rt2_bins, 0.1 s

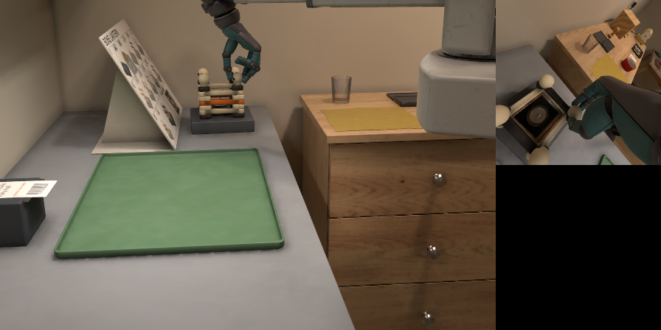R 646 -290 138, 18 15 -97, -74 -63 -24, 20, tips 15 29 122, 24 64 123, 6 64 123, -9 31 77, -18 32 69. Base. Camera -7 1170 431, 38 -87 -31, -92 -39 -2

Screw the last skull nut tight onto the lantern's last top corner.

0 128 128 128 128 128 128 243 128 128 128 129 127 127 128 128 128 128 128 127 128 128 127 128 128 128
